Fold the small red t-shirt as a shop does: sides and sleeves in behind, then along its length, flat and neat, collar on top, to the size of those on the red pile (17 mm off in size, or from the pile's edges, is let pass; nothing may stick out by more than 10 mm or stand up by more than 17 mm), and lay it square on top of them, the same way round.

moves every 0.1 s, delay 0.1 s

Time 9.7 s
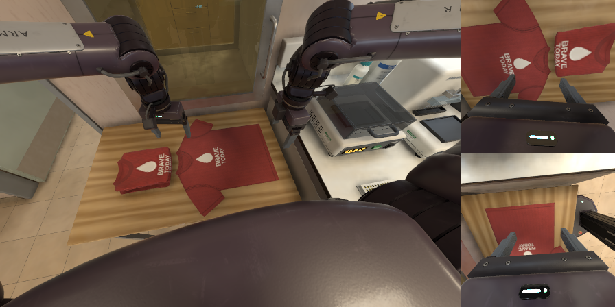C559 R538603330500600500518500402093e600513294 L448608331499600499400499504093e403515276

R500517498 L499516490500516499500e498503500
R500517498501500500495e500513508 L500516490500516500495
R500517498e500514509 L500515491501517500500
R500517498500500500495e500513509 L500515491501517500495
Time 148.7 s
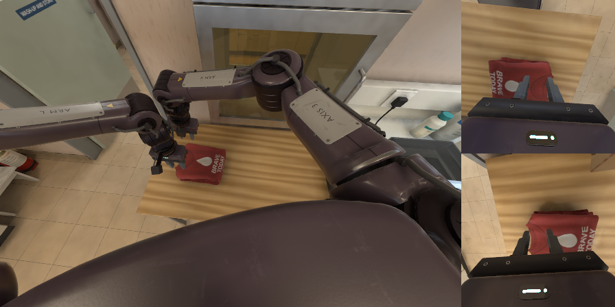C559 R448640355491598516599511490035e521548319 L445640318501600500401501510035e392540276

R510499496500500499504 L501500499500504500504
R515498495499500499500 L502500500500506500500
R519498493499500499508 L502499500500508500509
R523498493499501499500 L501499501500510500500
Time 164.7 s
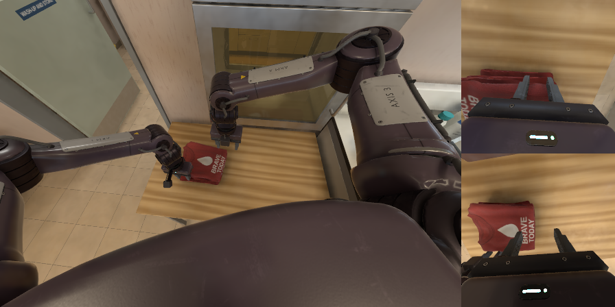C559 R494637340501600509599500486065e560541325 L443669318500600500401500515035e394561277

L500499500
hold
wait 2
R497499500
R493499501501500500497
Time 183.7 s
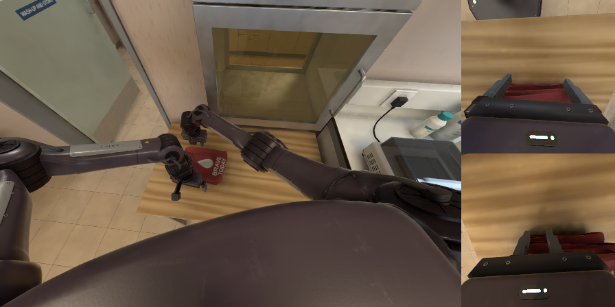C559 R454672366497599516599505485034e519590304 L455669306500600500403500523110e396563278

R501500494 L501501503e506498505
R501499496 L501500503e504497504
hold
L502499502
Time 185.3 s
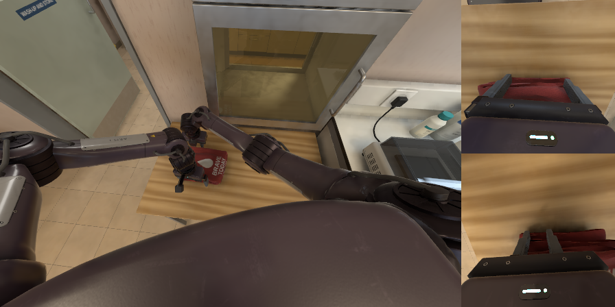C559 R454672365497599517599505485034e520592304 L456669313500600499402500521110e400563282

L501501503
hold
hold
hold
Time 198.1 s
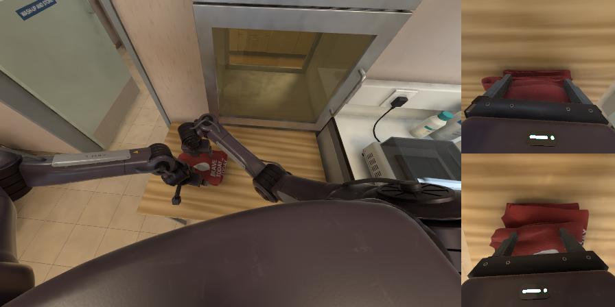C559 R461661345501598520600500496088e529609289 L456667313505597524403499523110e390563274

R501504500
R501505499
R501505499
R501504499
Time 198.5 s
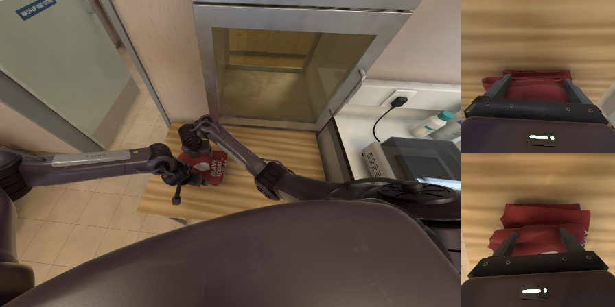C559 R461664345501598521600500496088e530609291 L456667313505597524403499523110e390563274

R501503499
R501502499
R502502499
R502502499
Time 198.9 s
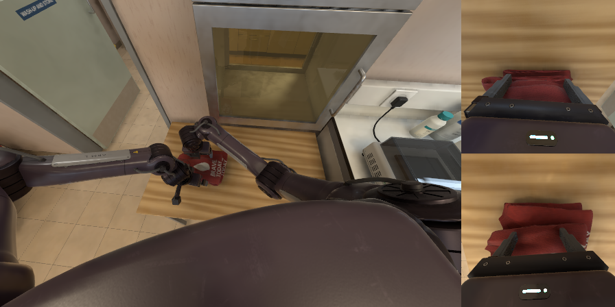C559 R461665345501598521600500496088e531609291 L456667313505597524403499523110e390563274

R501502499
R501502499
R501502499
R501502499
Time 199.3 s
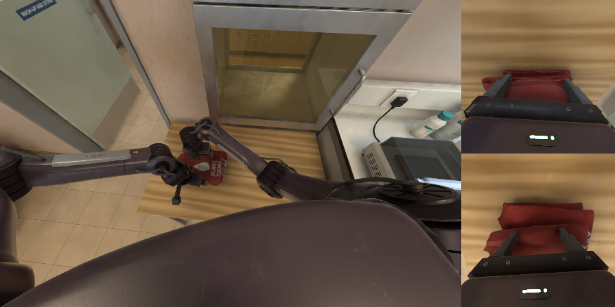C559 R461666345501598521600500496088e532609292 L456667313505597524403499523110e390563274

R501502499
R501499499
hold
hold
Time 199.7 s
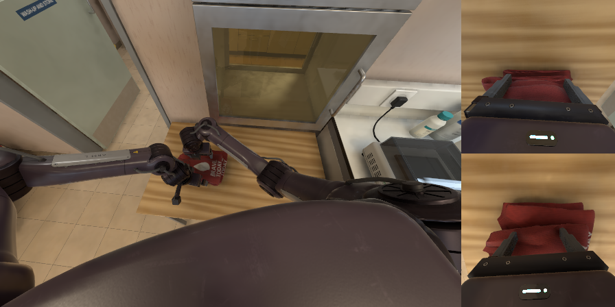C559 R461666345501598521600500496088e532609292 L456667313505597524403499523110e390563274

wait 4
R501501499
R501502499500500501500
R502502499
R502502499
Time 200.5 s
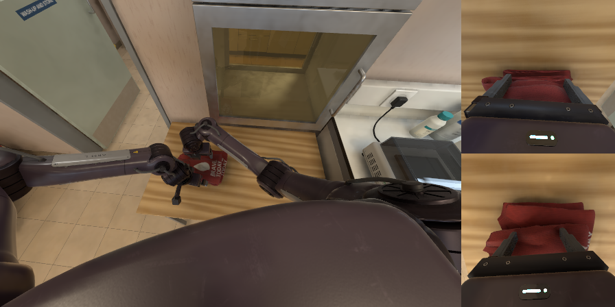C559 R461667345500598521600500496088e532609292 L456667313505597524403499523110e390563274

R502502500
R502502501
R503502503500501500500
R504502504500502500500
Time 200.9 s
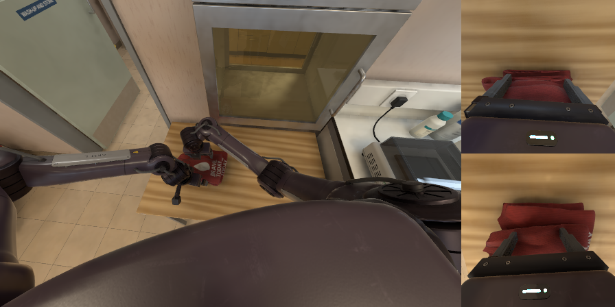C559 R461667346501598521600500496088e532608293 L456667313505597524403499523110e390563274

R504502504
R504502504501501500500
R505502505501502500500
R505502504
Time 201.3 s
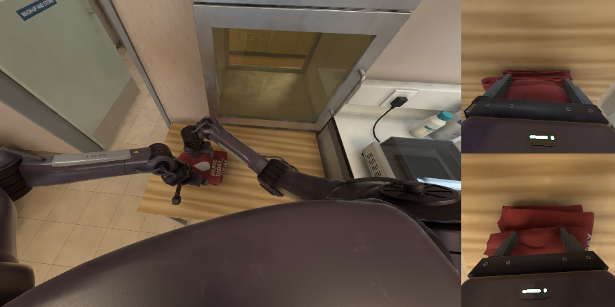C559 R462667348501598522600500494088e532608293 L456667313505597524403499523110e390563274

R504502504501501500500
R504502503501501500500
hold
hold
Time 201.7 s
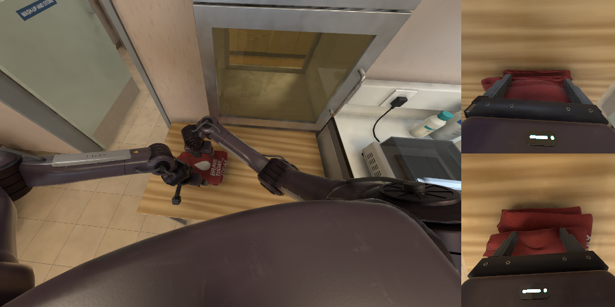C559 R463667349502598522600500492088e532608294 L456667313505597524403499523110e390563274

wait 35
R503501501500500500496
R503498501
R503495501500500500490
R502490499
R501486498501500501492
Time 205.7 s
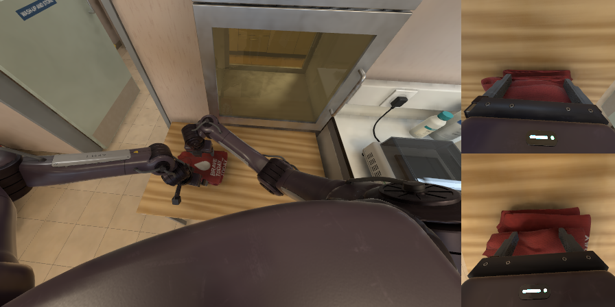C559 R463666349502598522600500492078e532608293 L456667313505597524403499523110e390563274

R500485498
R501485499500500500494
R501485500
R501486500500500500496
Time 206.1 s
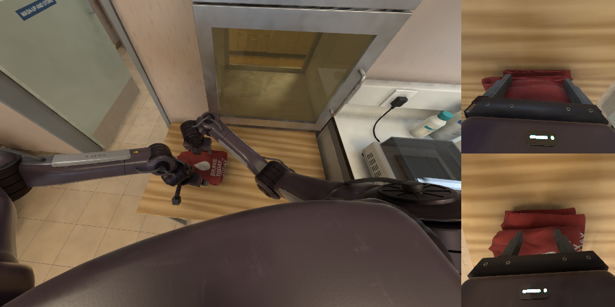C559 R463660349501597522600501492064e530609291 L456667313505597524403499523110e390563274

R501488499
R501491499
R502495499
hold
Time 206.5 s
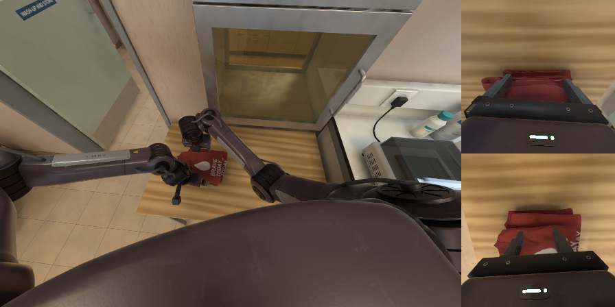C559 R463655349501598522600501492060e527609289 L456667313505597524403499523110e390563274

hold
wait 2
R500499499500498500500
R500499499500497500497
R500499500499496499500
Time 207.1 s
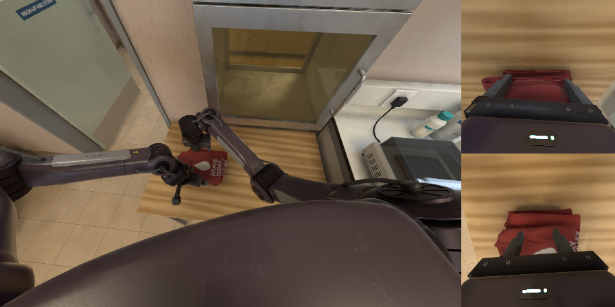C559 R463655349501598522600500493060e526609289 L456667313505597524403499523110e390563274

R500499500499494499500
R500499500499493500500e501499502
R500499500499492500495
R500499500499491499500e500498503
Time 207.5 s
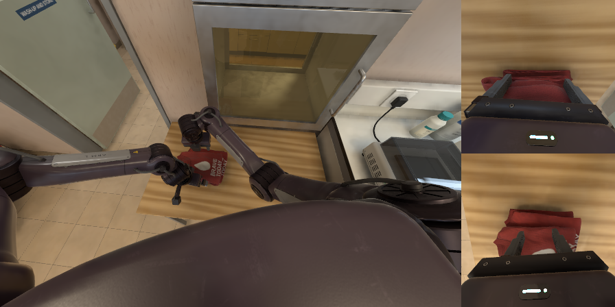C559 R462655349500598521600499501057e526608289 L456667313505597524403499523110e390563273

R499499501499489499497
R499500501499488499500e499497504
R500499501499488499497
R500499500498487499500
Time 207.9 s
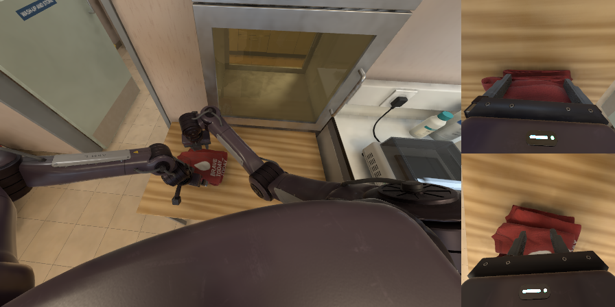C559 R462655350499598519598498517049e526608290 L456667313505597524403499523110e390563274

R499499500498487499500e497495505
R499499500498487499500
R500500500499487499495e499497502
R500499500499487499500
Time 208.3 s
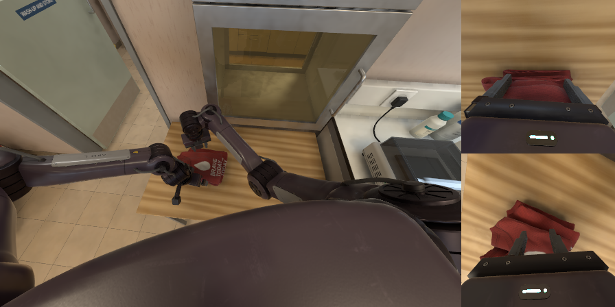C559 R461655350497599516593497537046e524606291 L456667313505597524403499523110e390563274

R501500499498487498500e498497503
R500499499498487498500
R500500499499487499496
R501499500499487499500e499496505
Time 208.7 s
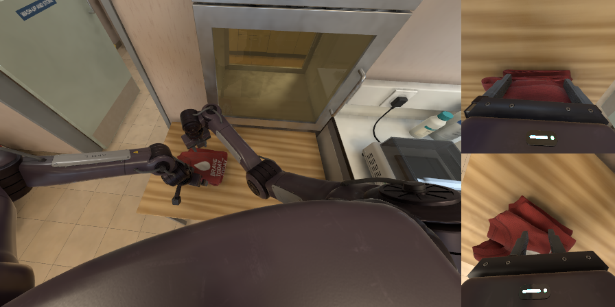C559 R460656351497599512584496554041e523606291 L456667313505597524403499523110e390563274

R502500500498487499500
R501500499498487499500e497497502
R501500499499488499500
R500500498499488499500
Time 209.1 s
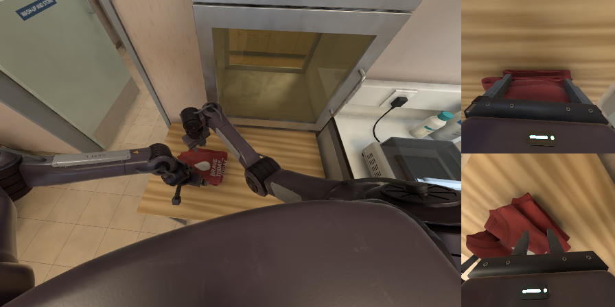C559 R460656351496599509571496570037e522604292 L456667313505597524403499523110e390563273

R501500498498487499497e497494506
R501500499498487499500
R501500499499487499500e498496503
R502500499499487498500
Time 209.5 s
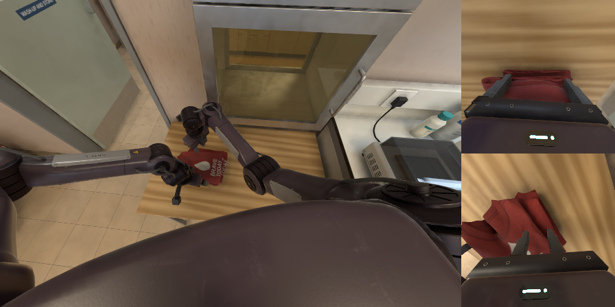C559 R460657351496600506556497583037e521603293 L456667313505597524403499523110e390563274

R502500498498487499500
R502500498498487499500
R501500498498487499500
R501502498496488499500
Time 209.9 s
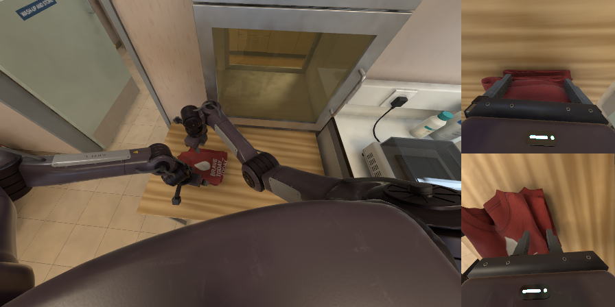C559 R460657351498600503538498592034e520601295 L456667313505597524403499523110e390563274

R502503497494490500500
R503504496493491501500
R503506495492493501500
R503506495492495501500
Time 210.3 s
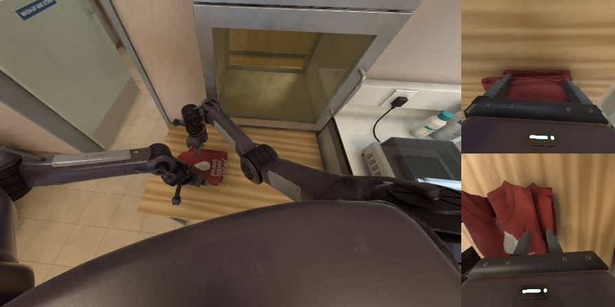C559 R460659350498600495522506597034e518596299 L456667313505597524403499523110e390563273

R504505495492496501500
R504505496493497501500
R503504496495498501500
R503503496496499501500
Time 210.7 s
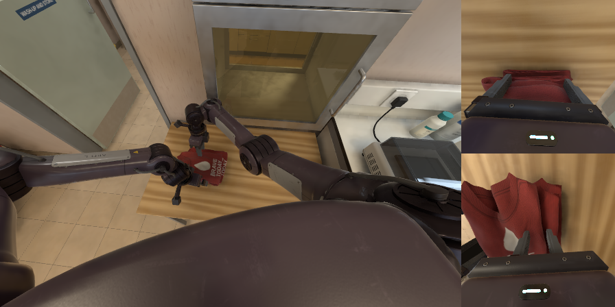C559 R461662349498598482516518597034e518591303 L456667313505597524403499523110e390563273

R503502496497499501500
R502500497
hold
hold
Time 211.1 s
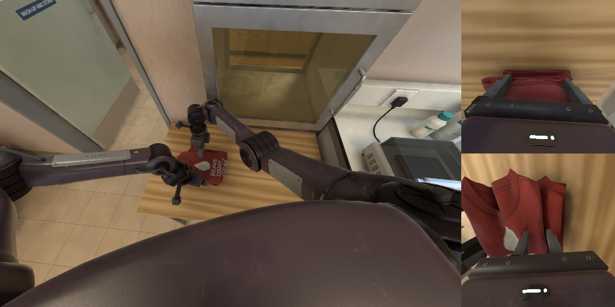C559 R462663348497598478514522596034e518589304 L456667313505597524403499523110e390563273

R502502497
R502504497499500501500
R502505498
R502505499
R502505498
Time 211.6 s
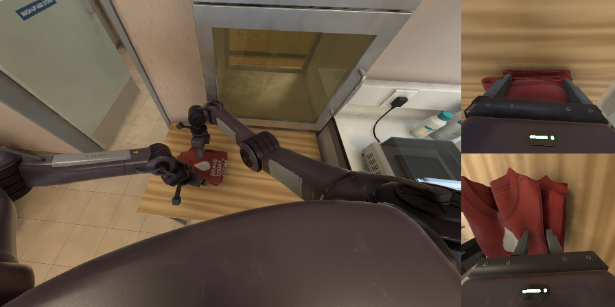C559 R462665347496597477514523596034e518590304 L456667313505597524403499523110e390563273

R501504498
R501502498
R502501498e500496503
Re500495504
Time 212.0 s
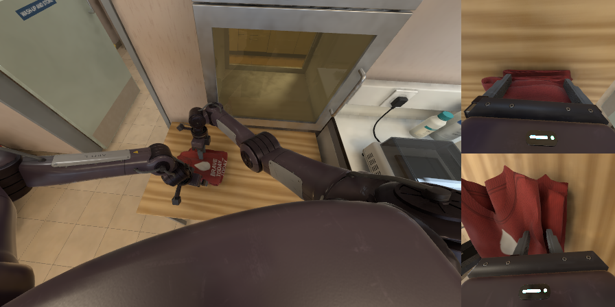C559 R462668347496597477514523596034e518590304 L456667313505597524403499523110e390563273

R502501498
hold
R501500498
hold
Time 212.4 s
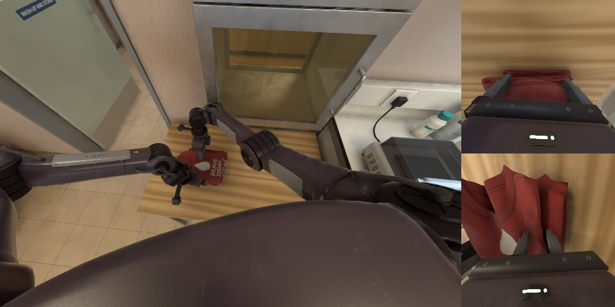C559 R462668347496597477514523596034e518589305 L456667313505597524403499523110e390563273

hold
R501500497501500500495
R501500496
hold
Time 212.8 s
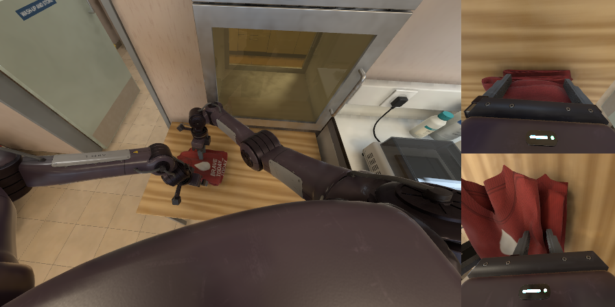C559 R462668347497598478514522596035e518590304 L456667313505597524403499523110e390563273

R501500495
R501500495500500500495
R501500496
R501499497500501500495
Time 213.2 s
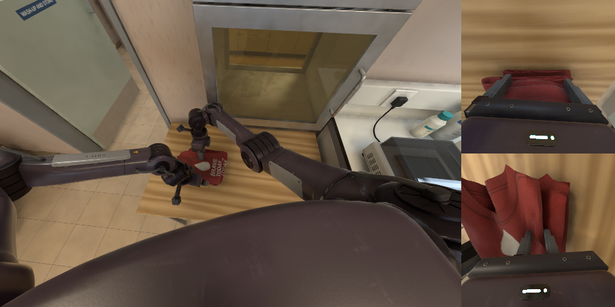C559 R462668346497597478514522596025e518590304 L456667313505597524403499523110e390563274

R501499496
R502500496500500500495
R501500496
R501500496500500500496
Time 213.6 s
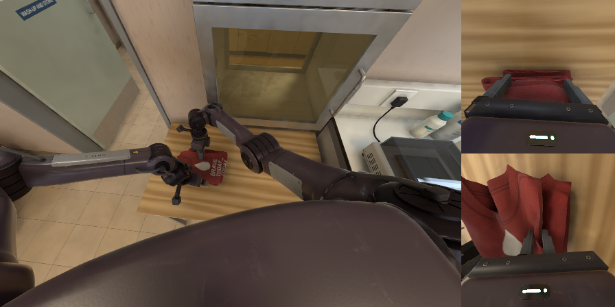C559 R461668346496597478515523596016e518591304 L456667313505597524403499523110e390563274

hold
R502500497500500500496
R502499497
R501500497500500500497
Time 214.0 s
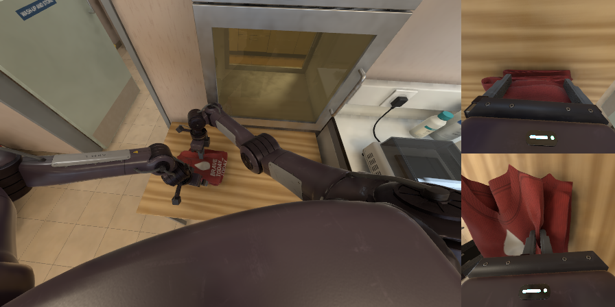C559 R461667345497597478515523596009e518591303 L456667313505597524403499523110e390563274

hold
hold
hold
R502500498500500500497
hold
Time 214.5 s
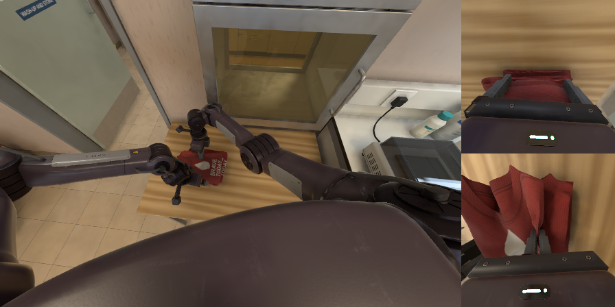C559 R461667345497597478515522596005e518591303 L456667313505597524403499523110e390563274

hold
R502501498500500500504
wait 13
R502499498500500500510
R502498498
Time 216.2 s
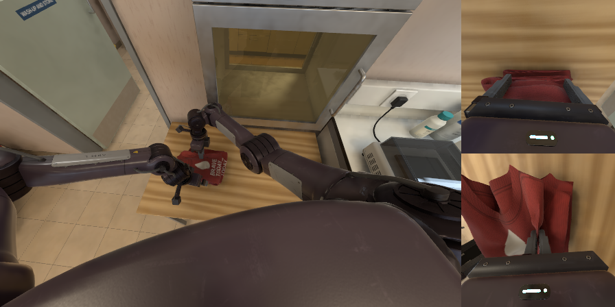C559 R461667345497597478515523596005e518591303 L456667313505597524403499523110e390563274

R502497499
R502496500499500501519
R502495501
R501495502498499500515
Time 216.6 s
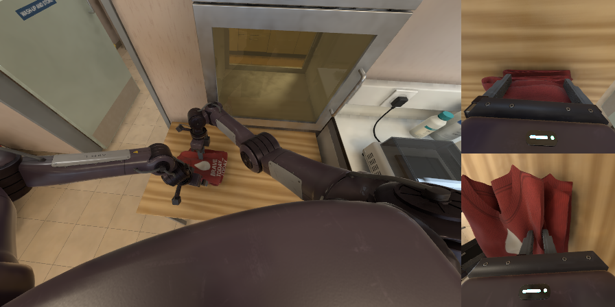C559 R462666345496597477515524596024e518590304 L456667313505597524403499523110e390563273

R500495501498499500500
R500495500498500501508
hold
R501498498498500500500
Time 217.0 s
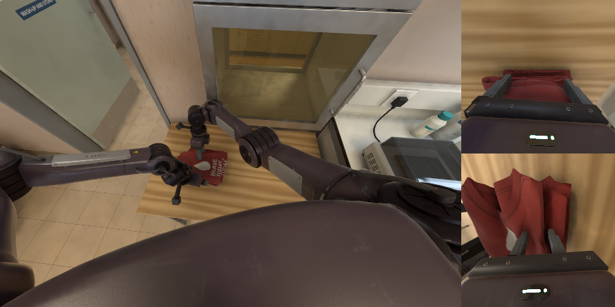C559 R461665346496596474514527595042e517586306 L456667313505597524403499523110e390563273

hold
R501500498
R501502499
R501503498
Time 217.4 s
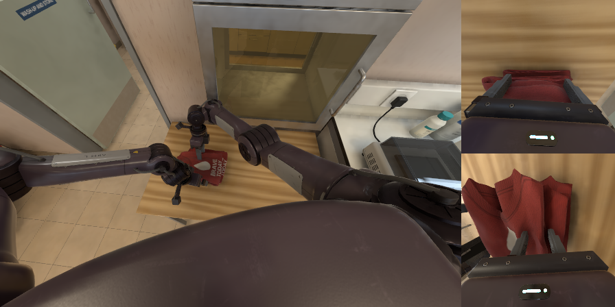C559 R461665346496596472514528595042e517585307 L456667313505597524403499523110e390563274

R501503498
R501502498500500501500
R502502498
hold
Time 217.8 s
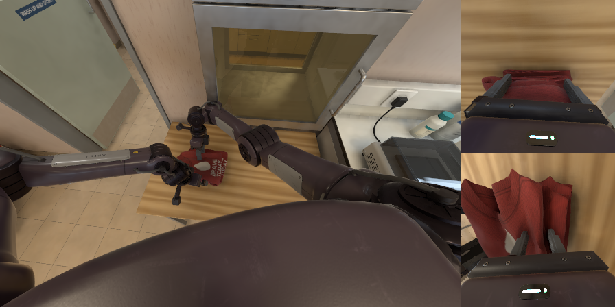C559 R461667346496596472514528595042e517586306 L456667313505597524403499523110e390563273

R502500498
hold
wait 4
R502499497
hold
